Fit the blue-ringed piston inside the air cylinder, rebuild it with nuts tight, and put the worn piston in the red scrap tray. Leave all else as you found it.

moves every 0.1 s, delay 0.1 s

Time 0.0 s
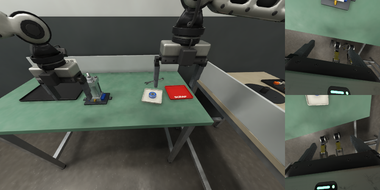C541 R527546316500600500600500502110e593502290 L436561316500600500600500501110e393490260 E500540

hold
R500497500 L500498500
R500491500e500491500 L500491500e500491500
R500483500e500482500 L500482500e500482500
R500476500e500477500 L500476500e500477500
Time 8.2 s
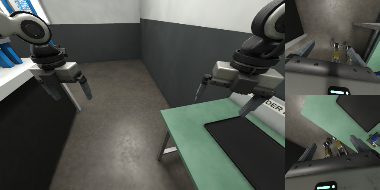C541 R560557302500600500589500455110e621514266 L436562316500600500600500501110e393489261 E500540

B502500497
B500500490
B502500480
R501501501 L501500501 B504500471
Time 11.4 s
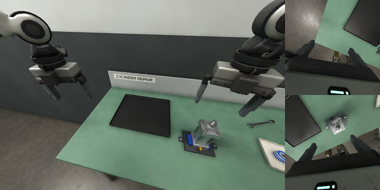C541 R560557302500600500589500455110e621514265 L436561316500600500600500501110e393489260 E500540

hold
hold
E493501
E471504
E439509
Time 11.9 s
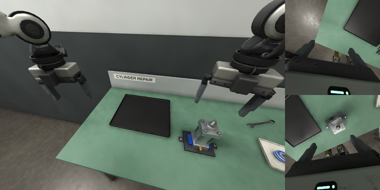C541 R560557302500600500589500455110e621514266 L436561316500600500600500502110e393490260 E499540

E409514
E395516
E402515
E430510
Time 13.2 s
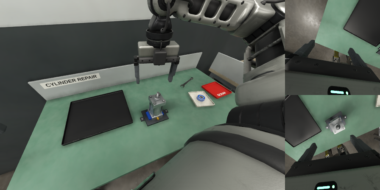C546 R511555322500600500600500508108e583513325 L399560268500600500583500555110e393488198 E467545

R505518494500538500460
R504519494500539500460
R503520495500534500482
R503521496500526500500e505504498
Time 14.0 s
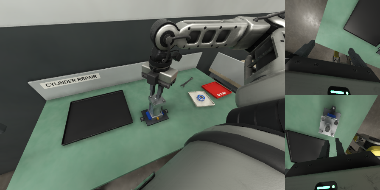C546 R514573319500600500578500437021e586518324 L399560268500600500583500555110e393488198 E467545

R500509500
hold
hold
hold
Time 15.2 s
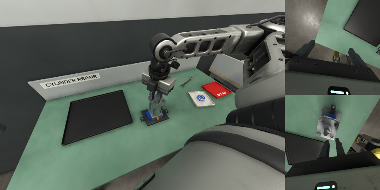C546 R514579319500600500578500437021e586520324 L399559268500600500583500555110e393488198 E467545

R500505500
R500505500
R500505500
R500506500
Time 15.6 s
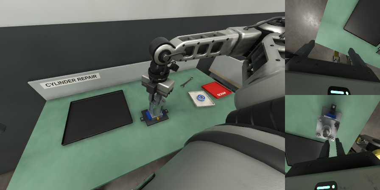C546 R514581319500600500578500437021e586521325 L399559268500600500583500555110e393488198 E467545

R500506500
R500505500
R500505500
R500505500
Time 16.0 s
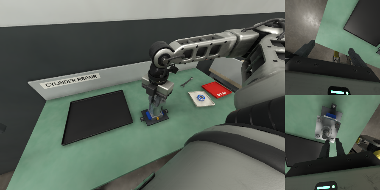C546 R514584319500600500578500437021e586521325 L399559268500600500583500555110e393488198 E467545

R500506500
R500500500
hold
hold
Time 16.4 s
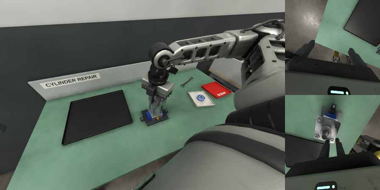C546 R514584319500600500578500437021e585522325 L399559268500600500583500555110e393488198 E467545

hold
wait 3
R500499500
R500499500500500501479
hold
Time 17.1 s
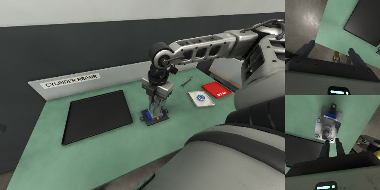C546 R514584319500600500578500437021e585522325 L399559268500600500583500555110e393488198 E467545

R500499500500500500500
hold
hold
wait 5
R501498500500476500500
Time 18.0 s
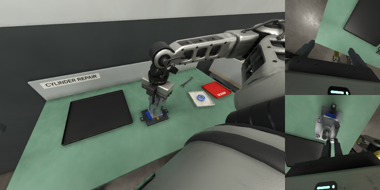C546 R514584319500600500578500437012e586522325 L399559268500600500583500555110e393488198 E467545

R502498500500451500500
R502498500500442500500
R502498500500442500500e502499499
R502498501500441500500
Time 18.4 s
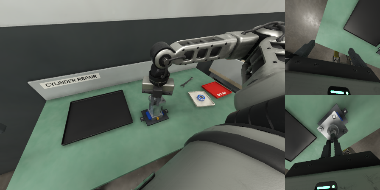C546 R515584319500600500600500499012e586523325 L399559268500600500583500555110e393488198 E467545

R502498501500445501500
R501498501500465501500
R500498501500491500510
R499498500501521500508e499496500
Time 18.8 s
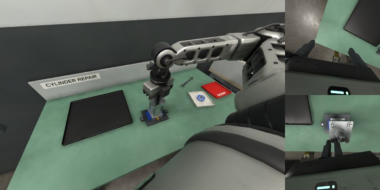C546 R516584319500600499581500559012e587524324 L399560268500600500583500555110e393488198 E467545

R498499499500544500500
R498500499500555500500
R498500500500557500500
R498500500500556500500e497497501
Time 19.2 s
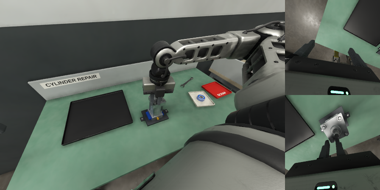C546 R515583319500600500600500499020e587523324 L399559268500600500583500555110e393488198 E467545

R498500501500556500500
R498500501500557500500
R498501501500557500500
R499501502500556500500e498498501
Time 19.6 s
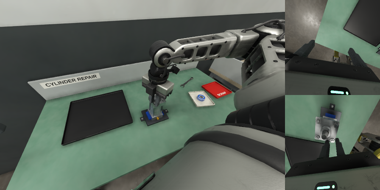C546 R514583319500600500566500425020e586522325 L399559268500600500583500555110e393488198 E467545

R499500503500552500500
R499499502500533500500
R500500500500509500480
R501500499500479500500
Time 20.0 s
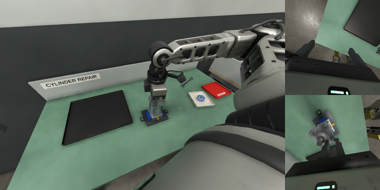C546 R513584320500600500513500401020e585522325 L399560268500600500583500555110e393488198 E467545

R501500499500456500500e502499499
R502500498500445500500
R502500499500443500500
R502500499500443500500
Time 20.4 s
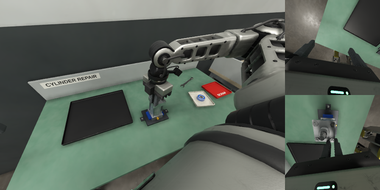C546 R514583319500600500569500427012e586522325 L399559268500600500583500555110e393488198 E467545

R502500500500444500500e502500499
R502500500500444500500
R502500501500444500500
R502500501500443500500e503501499
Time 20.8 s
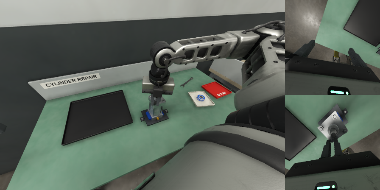C546 R515583319500600500600500502012e586522325 L399559268500600500583500555110e393488198 E467545

R502500502500447501500
R501500502500467501500
R500500501500492500510
R498500500500521500508
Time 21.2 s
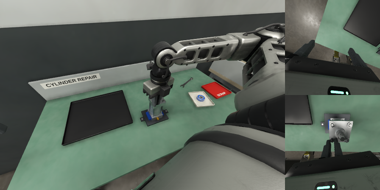C546 R516584319500600499581500558012e588524324 L399560268500600500583500555110e393488198 E467545

R498500500500544500500e497495500
R498500499500555500500
R497500500500556500500
R498500500500556500500
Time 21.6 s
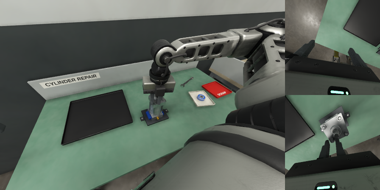C546 R515583319500600500600500509020e587521324 L399559268500600500583500555110e393488198 E467545

R498500501500557500500
R498500501500557500500e498496501
R498500502500556500500
R499500502500556500500
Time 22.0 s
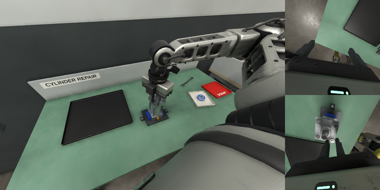C546 R514583319500600500573500432020e586521325 L399559268500600500583500555110e393488198 E467545

R499500502500553500500
R500500502500534500500
R500500500500508500480
R500500499500478500500
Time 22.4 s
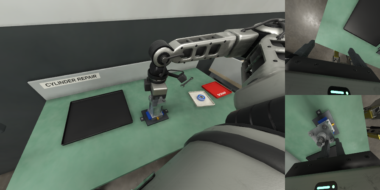C546 R514583320500600500512500401020e585521325 L399559268500600500583500555110e393488198 E467545

R500500499500456500500e500498500
R501500498500446500500
R501500498500444500500
R502500499500443500500
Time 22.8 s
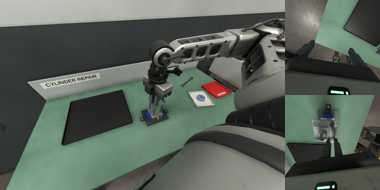C546 R514583319500600500568500427012e586521325 L399559268500600500583500555110e393488198 E467545

R502500499500443500500e501500499
R502500500500444500500
R502500500500444500500
R502500501500443500500
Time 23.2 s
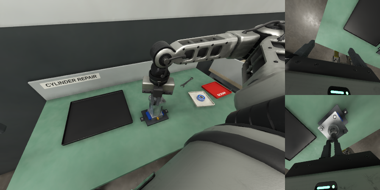C546 R515583319500600500600500502012e586522325 L399559268500600500583500555110e393488198 E467545

R502500501500447500510e504498498
R501500501500467500508
R500500500500488500500
hold
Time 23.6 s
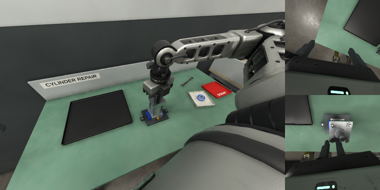C546 R516583319500600500581500559020e587522324 L399559268500600500583500555110e393488198 E467545

hold
R500500500500500500500
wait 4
R500501500
hold
hold
hold
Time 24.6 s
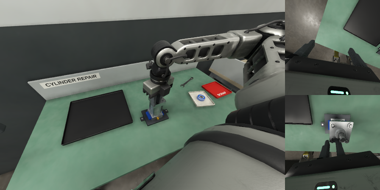C546 R515583319500600500581500559020e587522324 L399559268500600500583500555110e393488198 E467545

R499500499500523500500
R499500499500546500500
R498500499500556500500
R498500500500557500500
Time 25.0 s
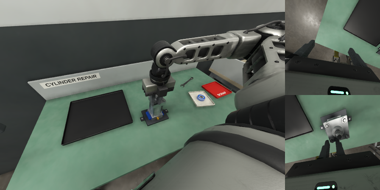C546 R515583319500600500598500520020e587522324 L399559268500600500583500555110e393488198 E467545

R497500501500556500500e498498502
R498500501500556500500
R498500501500557500500e497497501
R498500502500557500500
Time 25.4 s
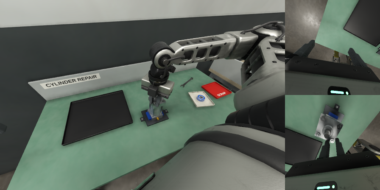C546 R514584319500600500586500449020e586523325 L399560268500600500583500555110e393488198 E467545

R499500502500556500500
R499500502500552500500e501497500
R500500502500533500500
R500500501500509500480
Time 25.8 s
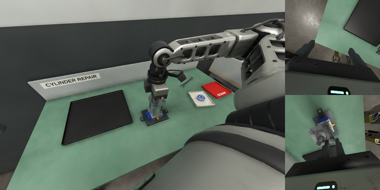C546 R514583320500600500516500401020e585521325 L399559268500600500583500555110e393488198 E467545

R500500499500479500500
R500500498501456500500
R501500498500445500500
R501500498500443500500e503499499
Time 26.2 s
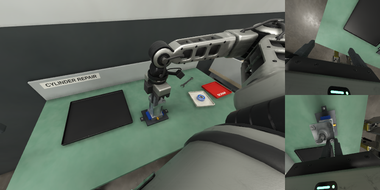C546 R514583319500600500552500414012e585522325 L399559268500600500583500555110e393488198 E467545

R502500498500444500500
R502500499500444500500
R502500499500443500500
R502500500500443500500
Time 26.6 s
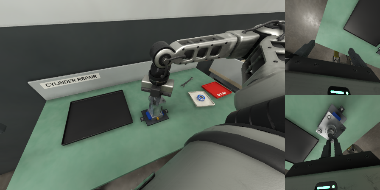C546 R515584319500600500598500481012e586522325 L399559268500600500583500555110e393488198 E467545

R502500500500444500500e504498498
R502500501500448500500
R501500500500467500500
R500500500500491500510
